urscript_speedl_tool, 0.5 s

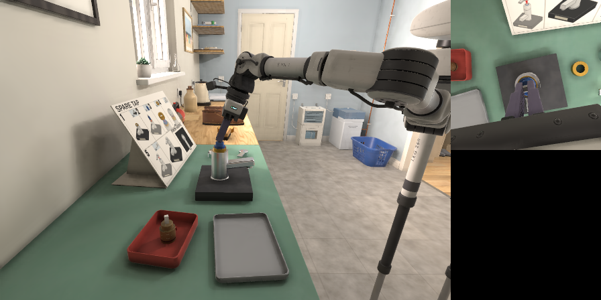R -15 214 716, -37 93 0, 0 1 100, 8. Camera 383, 0 34 94, 100 -1 0

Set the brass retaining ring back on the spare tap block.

speedl(in_tool([0.019, 0.018, -0.048, 0.01, -0.04, -0.05]), a=5)
rq_move(89)
